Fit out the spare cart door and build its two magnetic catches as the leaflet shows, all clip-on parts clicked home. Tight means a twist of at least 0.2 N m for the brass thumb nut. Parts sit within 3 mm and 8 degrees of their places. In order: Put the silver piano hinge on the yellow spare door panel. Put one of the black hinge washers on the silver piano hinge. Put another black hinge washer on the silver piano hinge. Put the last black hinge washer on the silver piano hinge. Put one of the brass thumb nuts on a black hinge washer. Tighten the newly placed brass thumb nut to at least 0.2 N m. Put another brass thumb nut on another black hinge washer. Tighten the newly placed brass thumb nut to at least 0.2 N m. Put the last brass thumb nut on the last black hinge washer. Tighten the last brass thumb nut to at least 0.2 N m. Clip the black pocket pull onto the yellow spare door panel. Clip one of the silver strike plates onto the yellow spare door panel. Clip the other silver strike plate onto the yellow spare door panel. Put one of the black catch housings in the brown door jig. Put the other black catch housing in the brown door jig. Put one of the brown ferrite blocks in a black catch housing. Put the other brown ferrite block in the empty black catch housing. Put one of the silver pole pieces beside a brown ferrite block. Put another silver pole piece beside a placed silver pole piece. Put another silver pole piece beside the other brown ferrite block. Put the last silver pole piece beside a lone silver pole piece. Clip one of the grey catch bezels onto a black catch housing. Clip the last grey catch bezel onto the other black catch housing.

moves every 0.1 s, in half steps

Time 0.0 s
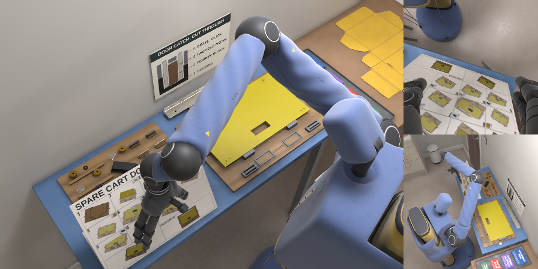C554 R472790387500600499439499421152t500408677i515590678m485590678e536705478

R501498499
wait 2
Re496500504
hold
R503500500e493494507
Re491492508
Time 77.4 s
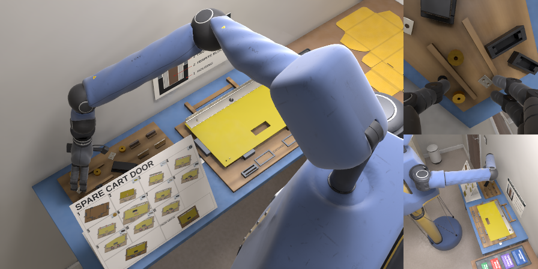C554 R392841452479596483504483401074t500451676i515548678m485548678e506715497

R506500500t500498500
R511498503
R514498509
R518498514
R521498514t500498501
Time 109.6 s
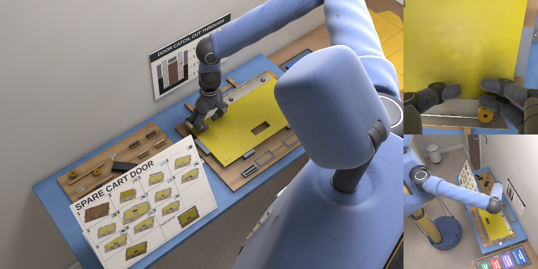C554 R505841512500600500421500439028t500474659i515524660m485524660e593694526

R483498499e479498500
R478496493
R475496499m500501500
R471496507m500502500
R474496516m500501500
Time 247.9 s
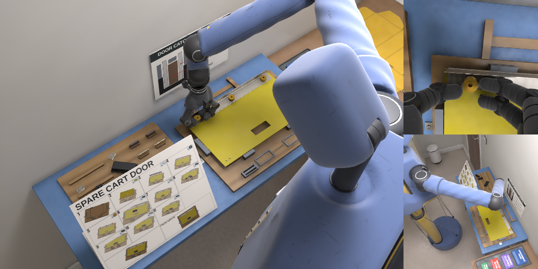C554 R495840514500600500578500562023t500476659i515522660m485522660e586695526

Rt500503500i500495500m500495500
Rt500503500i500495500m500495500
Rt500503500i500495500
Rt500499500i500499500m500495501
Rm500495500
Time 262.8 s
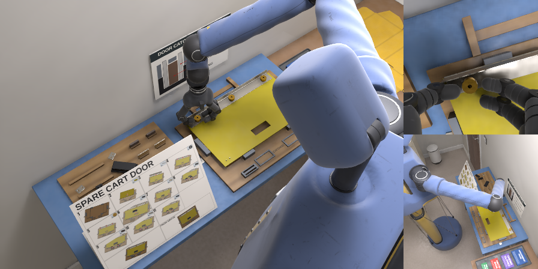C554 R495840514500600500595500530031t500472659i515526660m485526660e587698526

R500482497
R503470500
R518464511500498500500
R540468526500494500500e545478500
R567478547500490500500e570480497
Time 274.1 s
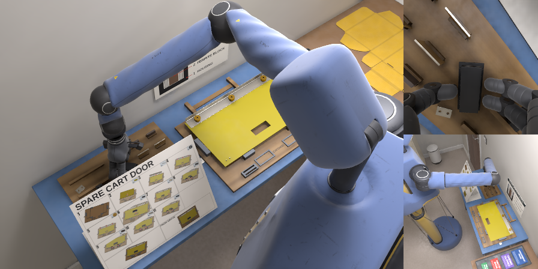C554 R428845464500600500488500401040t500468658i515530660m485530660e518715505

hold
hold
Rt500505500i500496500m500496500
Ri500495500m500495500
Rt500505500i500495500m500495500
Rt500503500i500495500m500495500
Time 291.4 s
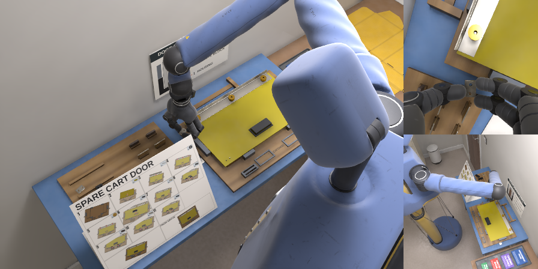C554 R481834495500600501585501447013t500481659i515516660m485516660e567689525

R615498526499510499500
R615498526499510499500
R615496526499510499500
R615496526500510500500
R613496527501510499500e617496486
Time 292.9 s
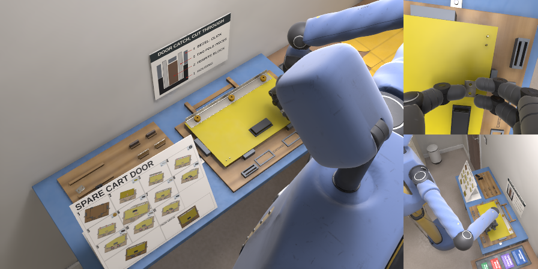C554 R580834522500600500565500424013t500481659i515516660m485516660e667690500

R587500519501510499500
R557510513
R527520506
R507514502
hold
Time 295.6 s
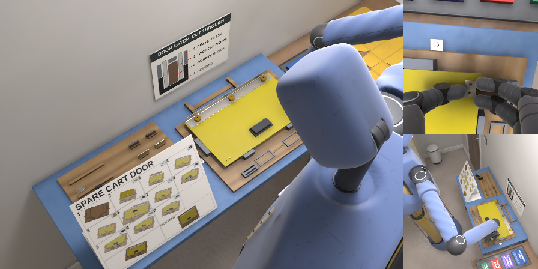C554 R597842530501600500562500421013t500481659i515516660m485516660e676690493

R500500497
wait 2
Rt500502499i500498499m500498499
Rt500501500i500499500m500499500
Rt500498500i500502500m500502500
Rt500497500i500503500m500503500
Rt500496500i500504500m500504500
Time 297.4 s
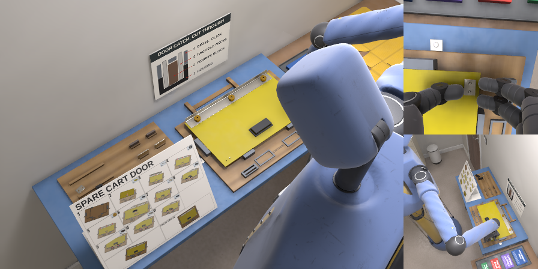C554 R597841530500600500561500421021t500478659i515521661m485521660e677690492

hold
R500496497t500504500i500495500m500496500
Rt500505500m500495500
Rt500505500i500494500m500495500
Rt500504500i500494500m500495500
Rt500503500m500496500
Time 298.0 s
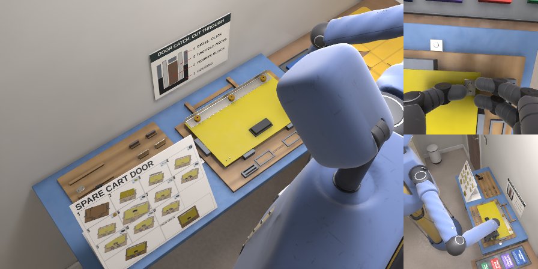C554 R597841530500600500561500421010t500483659i515515661m485516660e677690492

Rt500503500
Rt500502498i500497498m500497498
Rt500501500i500500499m500499500
hold
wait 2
R500500497
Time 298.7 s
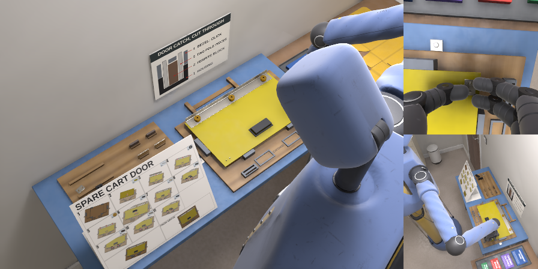C554 R597841530500600500561500421004t500486659i515512660m485513660e677690492

R500504497
R500508497
R500514497
R500520497i500500501
R502524496t500499501i500501501
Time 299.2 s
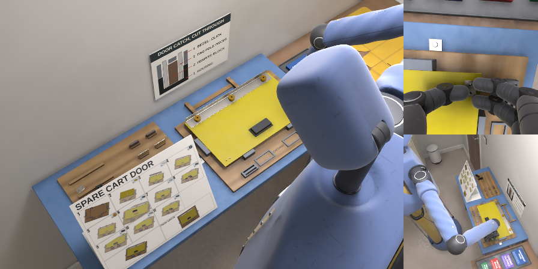C554 R597843530500600500561500421004t500486657i515513658m485513658e676690493

R502524496t500502500i500498500m500498500
Rt500506499i500496500m500496500
Rt500510497i500493498m500492498
Rt500512495i500490497m500490497
hold
R502510496t500506498i500495499m500496499
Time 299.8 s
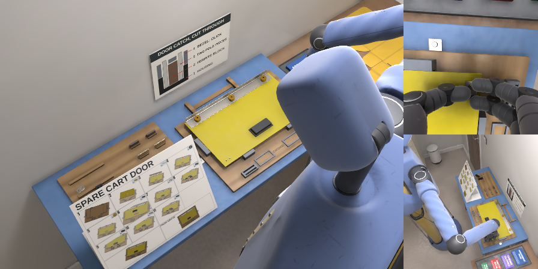C554 R597843530500600500561500420000t500489654i515510656m485509656e675690494

R502498496t500499502i500502502m500503502
R502482496t500494504i500506504m500507504
R502468496t500493504i500507504m500508504
R500462494i500505502
R500466494
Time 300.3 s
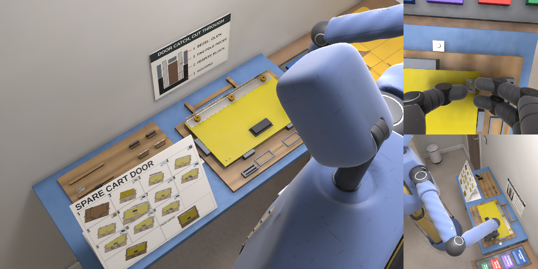C554 R598839530500600500561500421011t500483659i515516660m485516660e678690491

Rt500499500m500501500
R499494499
hold
hold
R496478496t500496500i500504500m500504500
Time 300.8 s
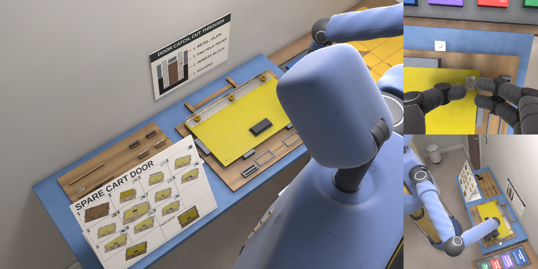C554 R597837530500600500561499421012t500482659i515516660m485517660e679690491

R484462491500498500500t500487501i500512500m500512500
R452466479500484497500t500481503i500520504m500520504
R417480467499468496500t500481510i500525517m500525517
R393492462497462494500t500479516i500518515m500517515
R383498460496460496500t500486514i500509510
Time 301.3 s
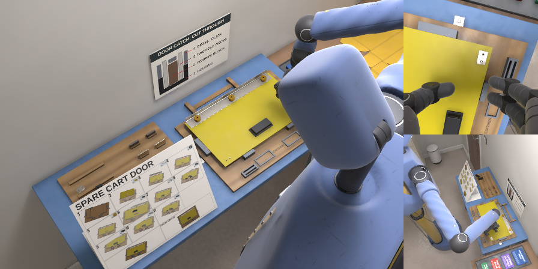C554 R581830524503600499575498434062t500458669i515543674m485543674e669690499

R381498457496458496500i500505504m500505504
R382496453497460494500
R383496454497460494500e375504564
R382496456496460496500e367502558
R382496456496460496500e367504550
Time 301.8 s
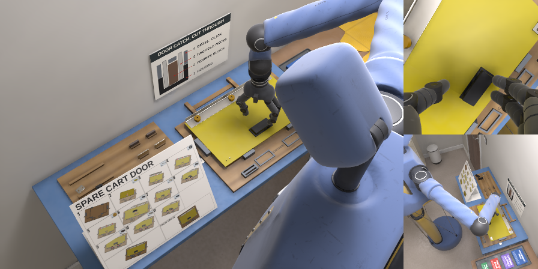C554 R548830512508600498594492468075t500451677i515548678m485548678e635691517

R382498456496460496500e362510541
R382498456496460496500e358506534
R383498454497460494500
R382496456497460494500
R383496454496460496500
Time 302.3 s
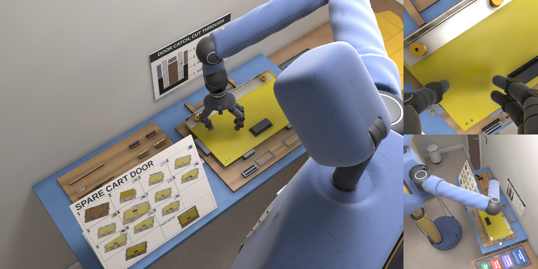C554 R515830500514599499599486507075t500451677i515548678m485548678e593693526

R383496454497460497500e356504498
R385498456497460497500e357500491
R382496456497460497500
R382496456499460496500
R382496456497460494500
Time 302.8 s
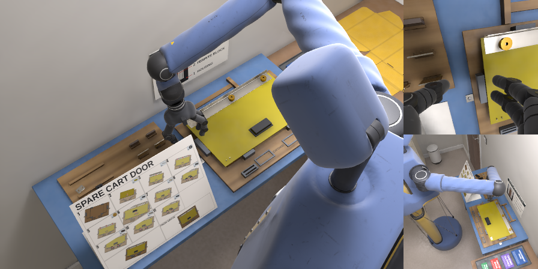C554 R482830488518598503588482544075t500451677i515548678m485548678e553694522

R382498456496460496500
R383498454497460497500e368500452
R383498454499458496500
R382496453497458497500
R383496454497460497500
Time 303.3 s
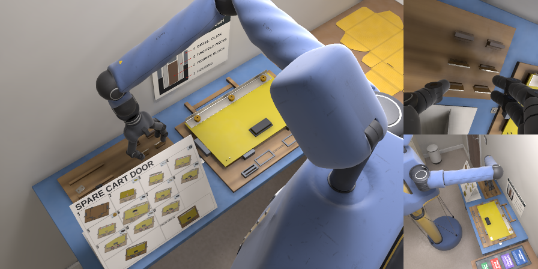C554 R452831477521597507565480573075t500451677i515548678m485548678e517694508

R385496456499460496500
R383498454499460496500
R383498454497460497500
R383498454497460497500e397500407
R383498454497460497500
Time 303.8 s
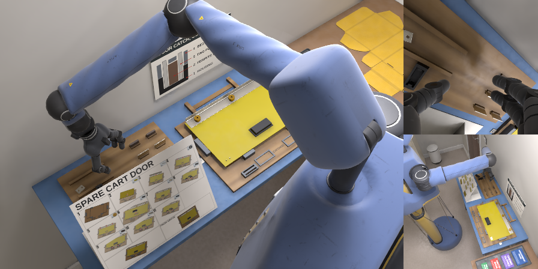C554 R416831464522597513528481594075t500451677i515548678m485548678e486694485

R383498454497460497500
R396502459500462497500
R411506464500466497500
R445518477500480500500e450514424
R475526490e470508452
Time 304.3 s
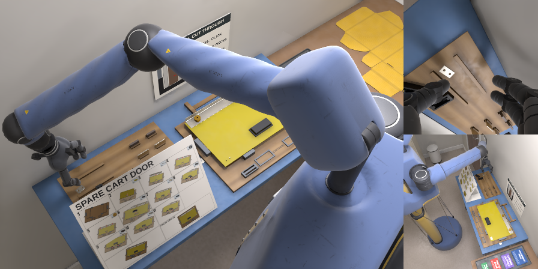C554 R391832454521596517497483599075t500451677i515548678m485548678e465696458

R496516498
R503504500
R503498500501498501500
hold
R500496497500500500500
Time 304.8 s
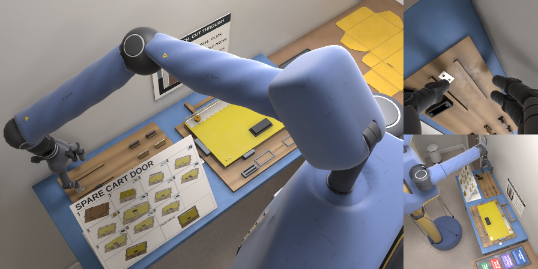C554 R389835454520596518496482598075t500451677i515548678m485548678e464696456

hold
R503500497
R506510497
R506518497
R503518497
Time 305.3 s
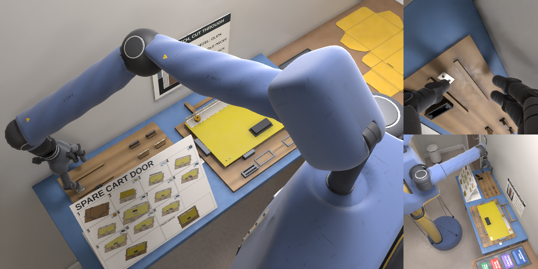C554 R390838454520596518496483598075t500451677i515548678m485548678e464698456

R502514496
R502512496
R502510496
hold
hold
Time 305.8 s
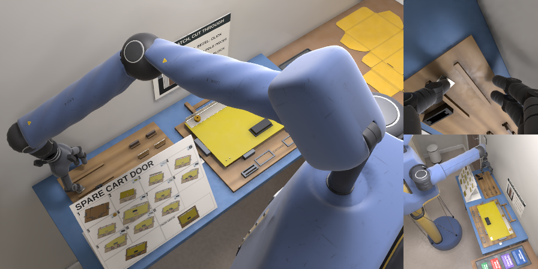C554 R390841454520596517496483598074t500451677i515548678m485548678e464700455

Rt500499500
hold
R500500497
R495500494t500498500
R489498488
R485496484
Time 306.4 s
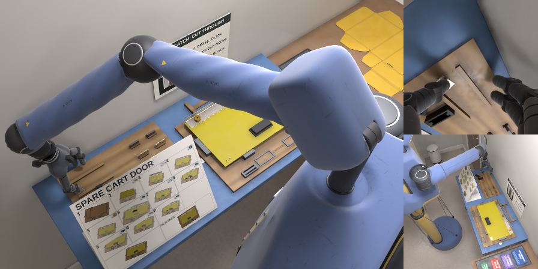C554 R388841453520596517496483599075t500451676i515548678m485548678e463701453

R487492485
R493484493
R500474497t500500501
R501466499t500501500
R500464497
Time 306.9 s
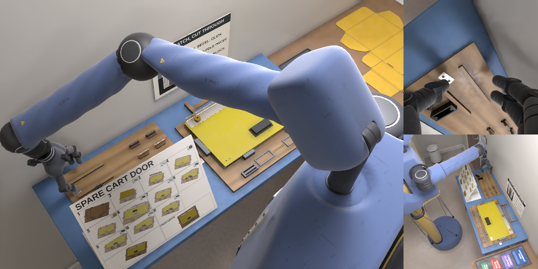C554 R386835451520596518496483598076t500450677i515548678m485548678e462697453

R500476497
hold
hold
hold
hold
R503496497
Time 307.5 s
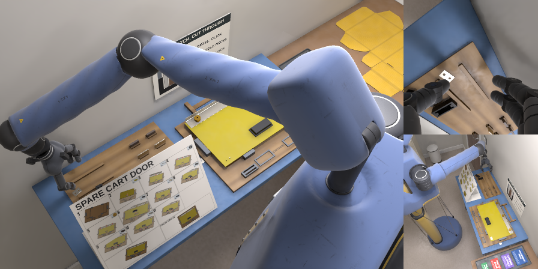C554 R386834451520596518496483598075t500451676i515548678m485548678e462696453

hold
hold
hold
R503502495500506503500t500507492i500492490m500492490
R503504492500514506500t500511487i500488485m500488485
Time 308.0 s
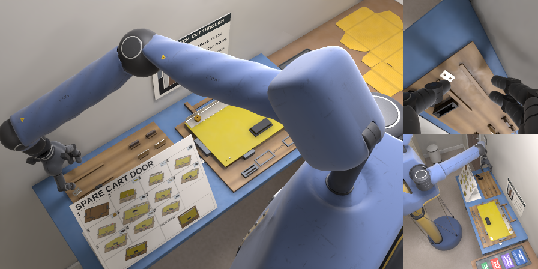C554 R387834451520597517498483598071t500452675i515546676m485546676e463696454

R503506489498520507500t500513484i500488484m500488484
R504508486497524511500t500511488i500489490m500489490
R504510483496528514500t500507494i500490496m500490496
R505514482496532514500i500497499
R505516479498538515500t500502500i500495500
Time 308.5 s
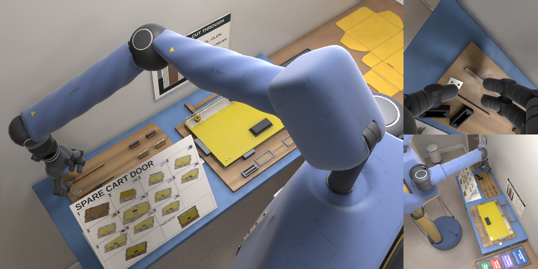C554 R387838447512599510528487595036t500469658i515528660m485527660e468699462

R506516476496540517500t500503500
R505514479496536517500t500495503i500498499m500498499
R505514482495532515500t500503500i500499500m500499500
R505512482495530512500
R504508486497526511500
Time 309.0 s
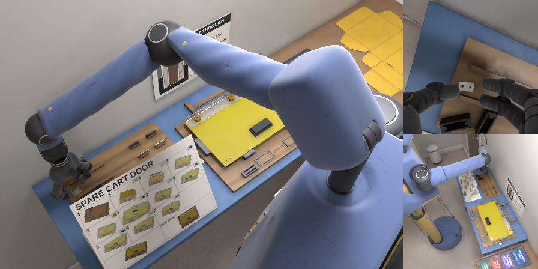C554 R388842442501600504558496581032t500471659i515526660m485525660e477705473

R502506487498518510500
R502506490498514507500t500501500
hold
R502498496
R500496497
hold
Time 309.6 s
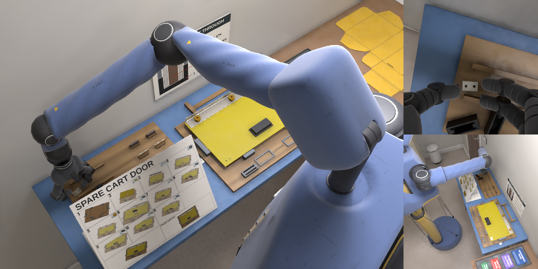C554 R388843441498600503565499576030t500473659i515526660m485525660e480708476

hold
R501506499
R503516497
R503518497
R503514497
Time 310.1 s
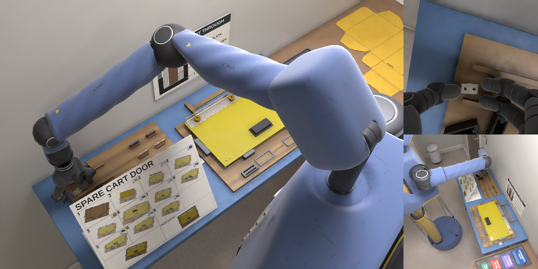C554 R389847441498600503565499576030t500473659i515526660m485525660e480710475

R502512496
R502510496
hold
hold
Rt500505500i500495500m500495500
hold
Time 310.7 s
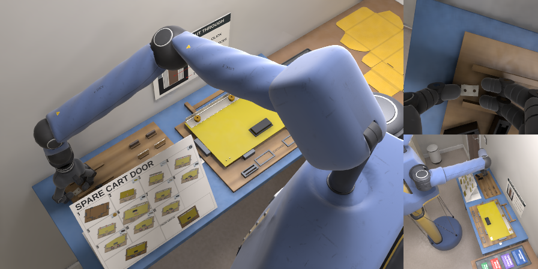C554 R389848441497600503565499576030t500473658i515526660m485525660e480711475

Ri500495500
Rt500503500i500495500m500496500
Rt500499500i500500499m500499500
Rt500501499i500499499m500498499
Rt500502498i500499499m500497499
hold
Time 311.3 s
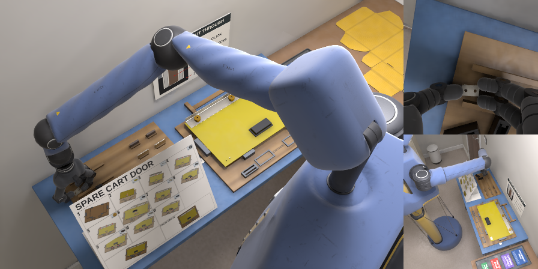C554 R389848441497600503565499576022t500476658i515520659m485521660e480711475

R500494497t500504499i500497499m500496499
R500484497m500495499
R503474497
R503466497m500494498
R500472497t500504498i500499500
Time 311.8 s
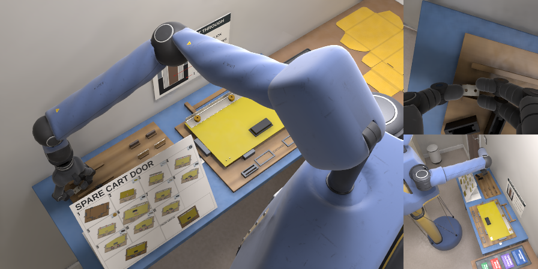C554 R389844441497600503565499576020t500477658i515517659m485522661e481708476

R499484499
Ri500499500m500493497
hold
hold
R504480499
